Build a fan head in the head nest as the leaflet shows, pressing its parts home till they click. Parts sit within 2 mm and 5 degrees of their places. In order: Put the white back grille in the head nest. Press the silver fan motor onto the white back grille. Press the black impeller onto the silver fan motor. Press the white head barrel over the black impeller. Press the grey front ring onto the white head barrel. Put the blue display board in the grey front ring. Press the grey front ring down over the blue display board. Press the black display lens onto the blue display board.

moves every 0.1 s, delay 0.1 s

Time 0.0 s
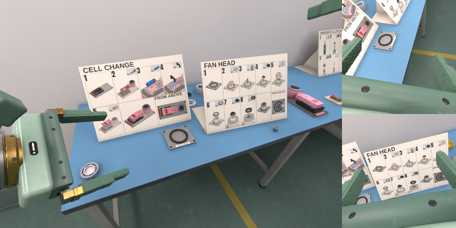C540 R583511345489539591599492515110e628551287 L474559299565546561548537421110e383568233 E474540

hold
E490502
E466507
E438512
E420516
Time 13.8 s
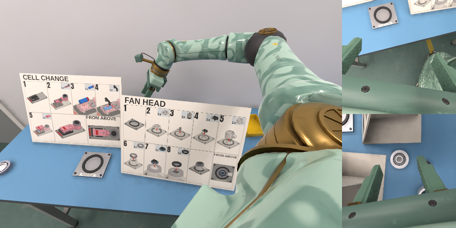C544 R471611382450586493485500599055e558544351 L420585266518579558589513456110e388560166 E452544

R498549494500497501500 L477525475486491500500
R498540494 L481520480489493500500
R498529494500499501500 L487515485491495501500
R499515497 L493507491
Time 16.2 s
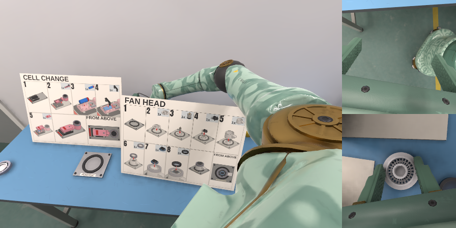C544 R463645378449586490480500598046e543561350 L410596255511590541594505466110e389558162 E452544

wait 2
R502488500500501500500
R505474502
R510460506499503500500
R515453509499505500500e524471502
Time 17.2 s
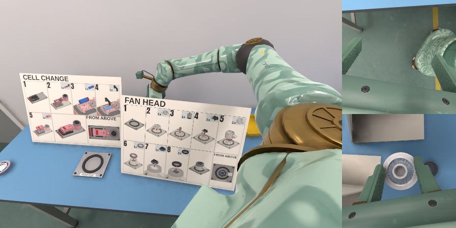C544 R470618382448586495490499600046e557545351 L410596254511590541594504466110e389558162 E452544

R497446496500506499500
R492446493500506499500
R487448489500507498500
R482452485500507498500e490478501
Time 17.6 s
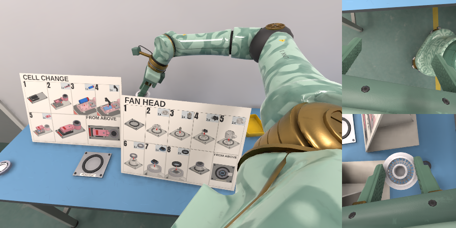C544 R469595381449586500500500600046e562537350 L410596254511590541594504466110e389558162 E452544

R476456482500508498500e483477500
R471462478499510497500e477477501
R466473473499512497500
R462484470499513497500
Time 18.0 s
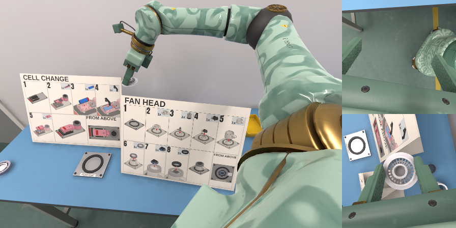C544 R457575372453588507516500599046e551526351 L410596255511590541594505466110e389558162 E452544

R461498469499515496500
R462511468499516497500
R466522469500515498500
R469529470500514498500
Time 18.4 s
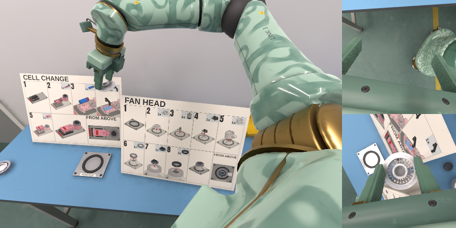C544 R441576358460590516537500593046e533522350 L410596255511590541594505466110e389558162 E452544

R473535471499513499500
R476538473500512500500
R481542474500511501500e467514493
R486544475501510502500
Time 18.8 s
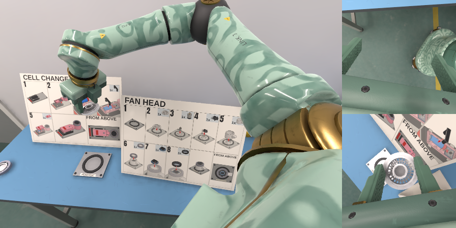C544 R429592346465591523554499584046e516527347 L410596255511590541594505466110e389558162 E452544

R489546477502508503500
R492548479502507503500
R494549480502507503500
R496549483502506503500
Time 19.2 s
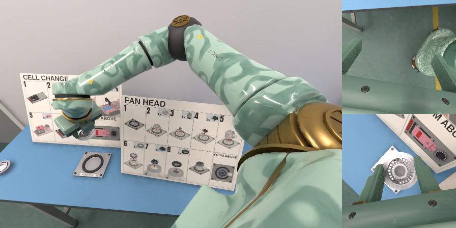C544 R424612336465589530564500577046e505538343 L410596255511590541594505466110e389558162 E452544

R496549486502504503500
R497545490502503503500
R498538494502502502500
R498529499
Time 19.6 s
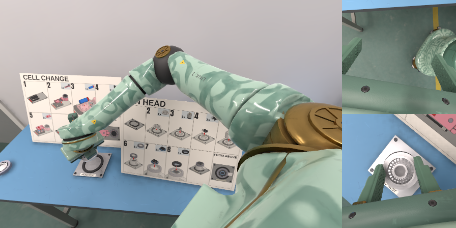C544 R423631331464587534568500573046e500549340 L410596255511590541594505466110e389558162 E452544

R499515500501501501500
hold
R501500500500500500500
hold
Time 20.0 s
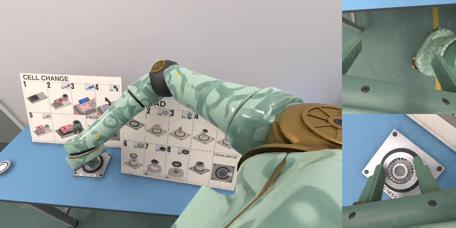C544 R422638330463586536569500572045e498555338 L410596255511590541594505466110e389558162 E452544

hold
R500502500
R500504500e497500498
R500505499
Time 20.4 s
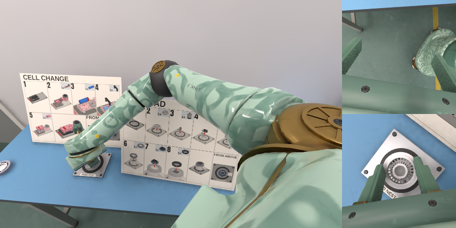C544 R422639330463586536569500572045e498555338 L410596255511590541594505466110e389558162 E452544

R500506499
R500507500
R500506500
R500505500
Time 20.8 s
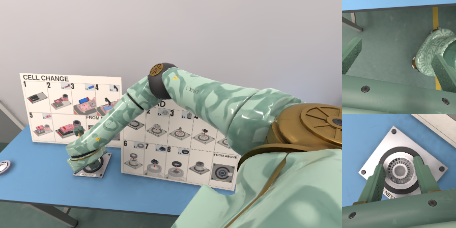C544 R422642330463586536569500572045e497556337 L410596255511590541594505466110e389558162 E452544

hold
hold
R501502500
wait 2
R501501500
R501500500499500500511
hold
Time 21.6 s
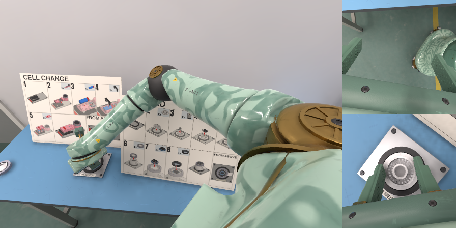C544 R421643330463586536569500572045e497557336 L410596255511590541594505466110e389558162 E452544

R501500500
hold
hold
hold
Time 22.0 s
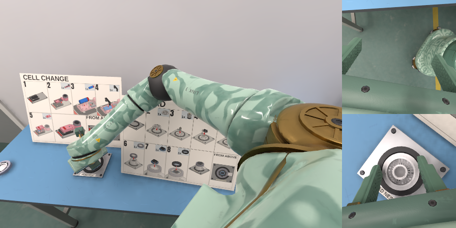C544 R422643330463586535569500572056e497557337 L410596255511590541594505466110e389558162 E452544

R502491497500502500500
R505482494500504500500
R509481487500510499500
R514485479499516498480
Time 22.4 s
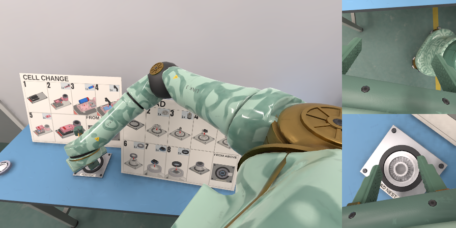C544 R423639329464586536571500570056e497555337 L410596255511590541594504466110e389558162 E452544

R517487476499518498500
R519487475499518499500
R522488476499518499500
R524488477500519499500
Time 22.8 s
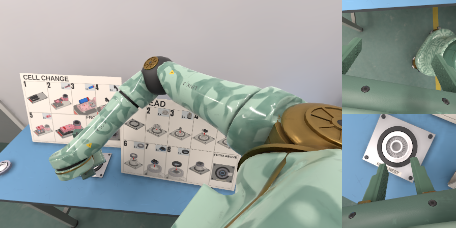C544 R429633320475587542586500550036e494551335 L410596255511590541594504466110e389558162 E452544

R526488476500519499500e487487491
R528488475500519499500e485482489
R528487475501518499500e487486489
R525488476501517499500e490491491
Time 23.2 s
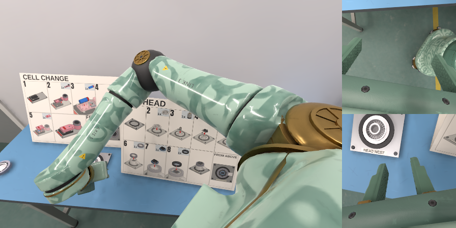C544 R441628309487587547597501525036e489545331 L410596254511590541594504466110e389558162 E452544

R521490480500514499500
R516493484500510499500
R509496491500506499500
hold
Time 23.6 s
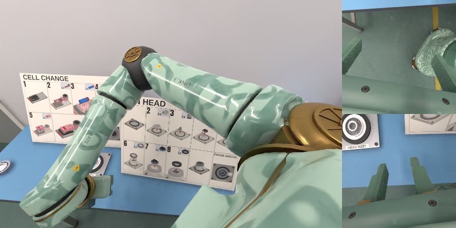C544 R450623300498587549600500504036e485543328 L410596254511590541594504466110e389558162 E452544

hold
hold
hold
hold
B496497500
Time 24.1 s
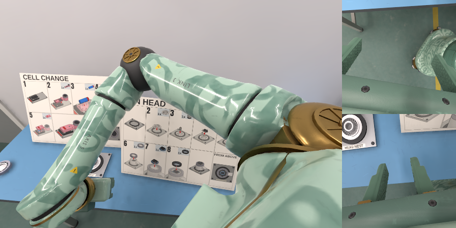C544 R450623300499587549600500503036e485543328 L410596254511590541594505466110e389558162 E452544

B488492499
B480487497
R503498499500500501500 B472482496
B465478496
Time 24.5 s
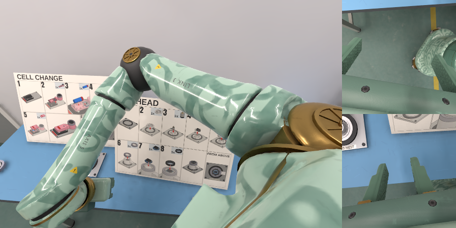C544 R450623300499587549600500502036e485543328 L410596254511590541594504466110e390558162 E452544

B459474496
B455471495
B452469494
B449468494
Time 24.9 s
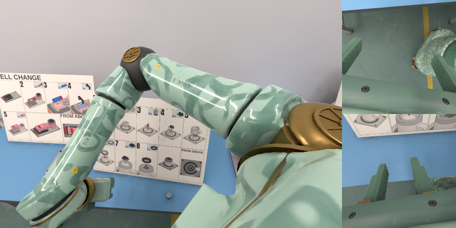C544 R450623300499587549600500502036e482543328 L410596254511590541594504466110e386558162 E452544

B449468494
B451469494
B454471495
B458473495
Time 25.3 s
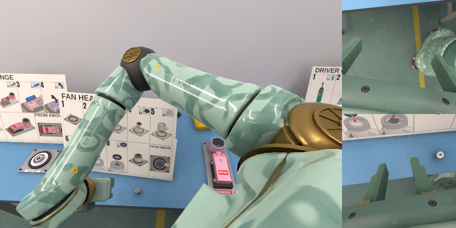C544 R450623300499587549600500503036e485543328 L410596254511590541594505466110e389558162 E452544

B465477496
B471481497
B479487497
B488492498
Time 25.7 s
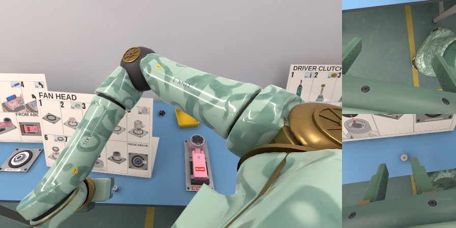C544 R450623300498587549600500503036e483543328 L410595254510590541594505466110e387558162 E452544

hold
hold
hold
hold
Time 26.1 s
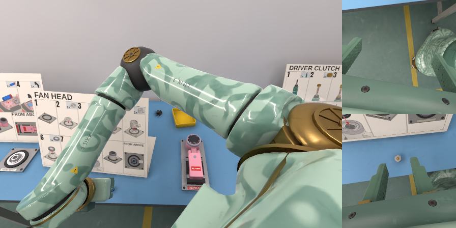C544 R450623300499587549600500502036e485543328 L410596254511590541594504466110e390558162 E452544

hold
hold
hold
R499504499
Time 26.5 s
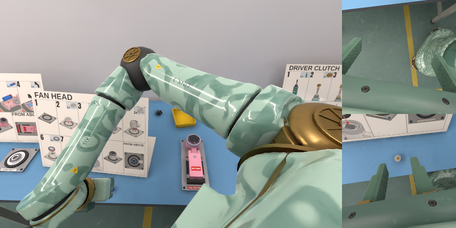C544 R450623300499587549600500503036e485543328 L410596254511590541594505466110e389558162 E452544

R498509499
R497514501
R497518504
R498522506500499500500
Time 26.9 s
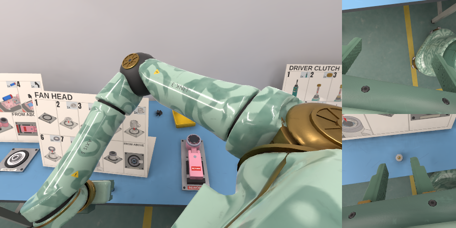C544 R449629301499587549600500502036e485547327 L410596254511590541594505466110e389558162 E452544

R497525508
R498528511
R499527513
R500518510
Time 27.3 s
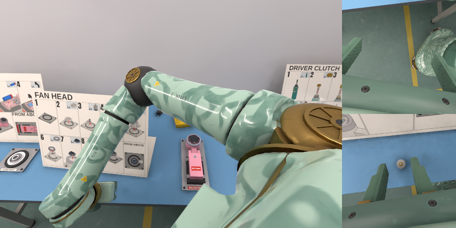C544 R448641305499587549600499503036e486555327 L410596254511590541594505466110e389558162 E452544

R501508505
hold
hold
hold
hold
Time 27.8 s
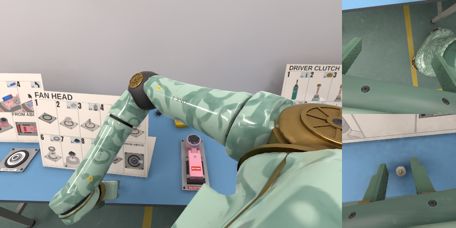C544 R448643307499587549600500503036e487557327 L410596254511590541594505466110e389558162 E452544

R501498499499501500464
hold
hold
hold
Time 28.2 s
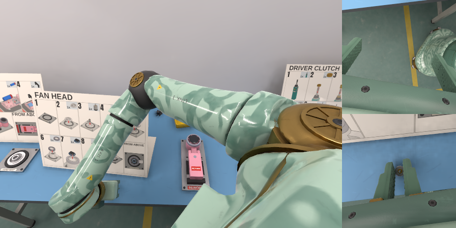C544 R448643306499588548600500503014e487557328 L410596254511590541594504466110e389558162 E452544

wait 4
R501500500
hold
hold
R501489500
R498478501500499500500
R486476503500493500500
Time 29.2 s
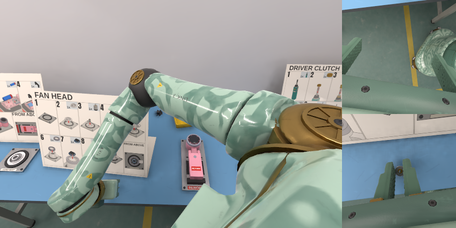C544 R448638307498588548600500503014e487553329 L410596254511590541594504466110e389558162 E452544

R472480506500488500500
R464483507500485501500
R462484506500484501500
R463483506500484501500
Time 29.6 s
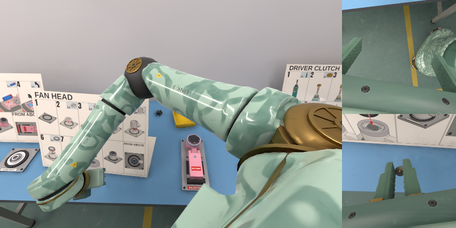C544 R434631309489588547597500524014e485548328 L410596254511590541594505466110e389558162 E452544

R467483507500485501500
R473486508500488501500
R481490506500491501500
R490494503
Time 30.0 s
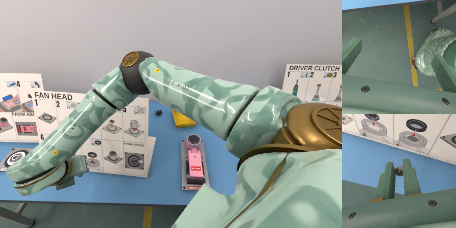C544 R422625312481588544592500540014e484545327 L410596254511590541594505466110e389558162 E452544

hold
hold
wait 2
B502501500
B506503500
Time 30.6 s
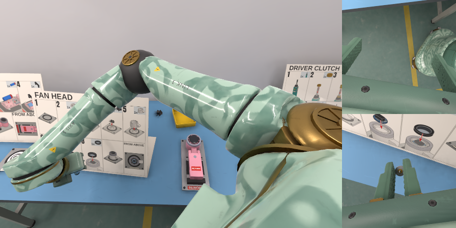C544 R421624313479587544591501542014e484544327 L410596254511590541594505466110e389558162 E452544

B509506500
B511507501
B514509501
B516510501
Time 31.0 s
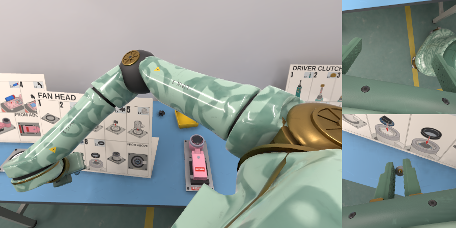C544 R421624313479587544591501542014e485544327 L410596254511590541594504466110e389558162 E452544

B519511501
B521513501
B523515501
B524515501
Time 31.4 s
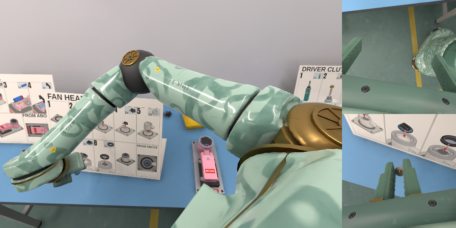C544 R421624313479587544591501542014e484544327 L410596254511590541594505466110e389558162 E452544

B525515501
B526516501
B527517501
B526517502
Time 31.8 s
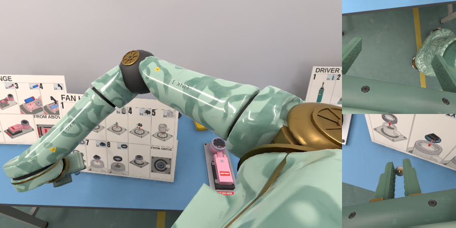C544 R421624313479587544591501542014e483544327 L410596254511590541594505466110e387558162 E452544

B526516502
R501499500 B526516501
B525515501
B524515501
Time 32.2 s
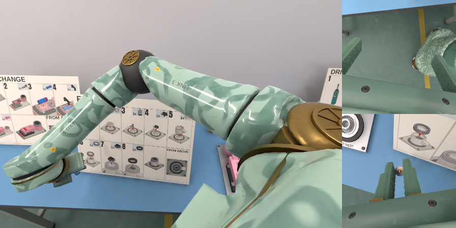C544 R421624313479587544591501542014e484544327 L410596254511590541594505466110e389558162 E452544

B522514501
B521513501
B519511501
B516510501
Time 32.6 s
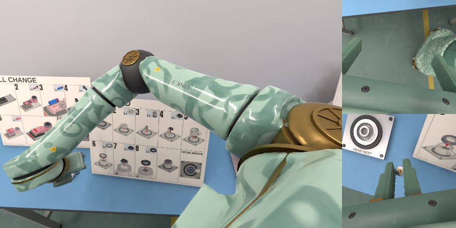C544 R421624313479587544591501542014e483544327 L410596254511590541594504466110e388558162 E452544

B513508501
B511507500
B508505500
B505503500
